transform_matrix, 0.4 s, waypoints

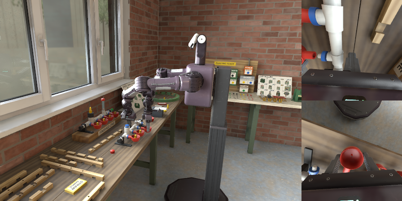R 405 75 51, 0 0 -100, -41 91 0, 60. L 555 76 46, 0 -26 -97, 100 -1 0, 0. Base. Camera -70 1509 692, 29 -92 -27, -95 -31 2
right matrix: -0.913 -0.408 0.001 0.405 -0.408 0.913 0.001 0.075 -0.001 0.001 -1.000 0.051; gripper: 0.060
left matrix: 0.014 1.000 -0.002 0.555 0.966 -0.014 -0.258 0.076 -0.258 0.002 -0.966 0.046; gripper: 0.000
base: 0.000 0.000 0.000

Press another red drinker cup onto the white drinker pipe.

right matrix: -0.913 -0.409 0.001 0.418 -0.409 0.913 0.002 0.075 -0.001 0.001 -1.000 0.052; gripper: 0.050
left matrix: 0.014 1.000 -0.002 0.546 0.966 -0.014 -0.257 0.076 -0.257 0.002 -0.966 0.046
